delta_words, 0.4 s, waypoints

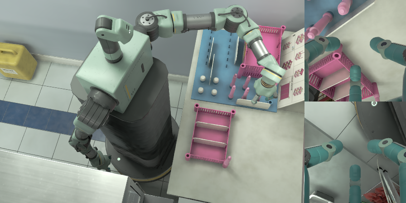R -452 1949 420, 1 100 8, 100 0 -1, 40, tips 0 -28 147, 24 14 147, -24 14 147. L 382 1383 599, 1 100 -1, 96 -1 -29, 48, tips 0 32 147, 28 -16 146, -28 -16 147. Base. Camera 2428, -8 92 39, 100 8 0

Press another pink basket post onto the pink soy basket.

R right 0 tipaway 0 open 1t500500500m500500500 L right 29 down 12 away 50 ccw 7 open 1t500500500i500500500m501500500 B500500500
